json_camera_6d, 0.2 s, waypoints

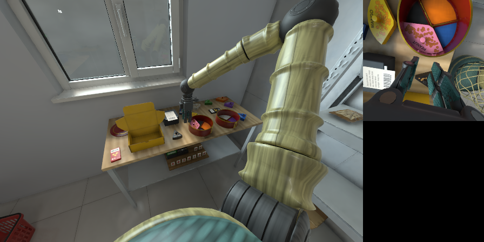R 36 -18 843, 0 78 63, 24 61 -76, 33. Base. Camera 638, 0 -78 -62
{"arm": {"position": [0.036, -0.018, 0.843], "rotation": [0.970, -0.156, 0.188, 0.244, 0.607, -0.756], "gripper": 0.033}, "base": [0.000, 0.000, 0.000]}

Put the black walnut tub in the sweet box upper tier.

{"arm": {"position": [-0.008, 0.012, 0.832], "rotation": [0.935, -0.220, 0.277, 0.354, 0.587, -0.728], "gripper": 0.033}, "base": [0.000, 0.000, -0.001]}
